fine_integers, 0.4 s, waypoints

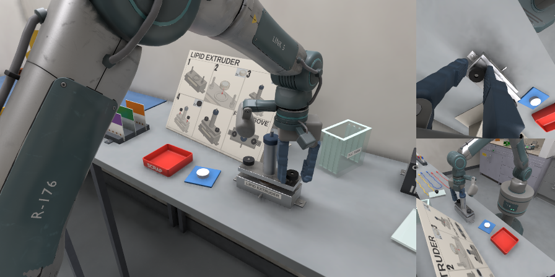R 560 -275 76, 0 0 -100, -16 99 0, 36. Camera -7 -267 473, 84 26 -47, 28 -96 -4
55959,-27473,7617,2449,-31320,74,3582

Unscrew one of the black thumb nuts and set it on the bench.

55583,-28142,7600,8841,-30200,19,2017
